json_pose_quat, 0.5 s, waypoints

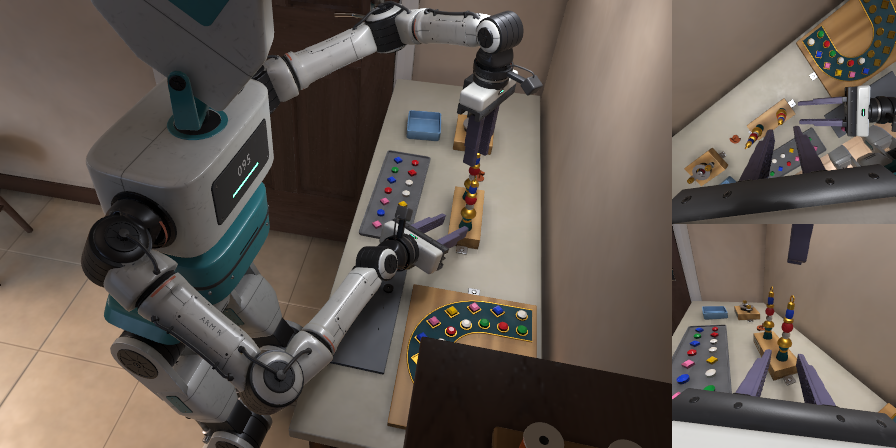R 495 227 79, 38 87 -31, 92 -39 0, 46. L 513 283 237, 0 0 -100, -35 -94 0, 36. Base. Camera 590 -728 990, -25 67 -70, 94 35 0
{"right": {"position": [0.495, 0.227, 0.079], "rotation": [0.322, -0.675, -0.446, -0.491], "gripper": 0.046}, "left": {"position": [0.513, 0.283, 0.237], "rotation": [0.001, -0.984, 0.179, -0.002], "gripper": 0.036}, "base": [0.000, 0.000, 0.000]}

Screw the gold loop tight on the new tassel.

{"right": {"position": [0.480, 0.194, 0.099], "rotation": [0.323, -0.675, -0.447, -0.490]}, "left": {"position": [0.507, 0.280, 0.248], "rotation": [0.002, -0.984, 0.178, 0.000]}}
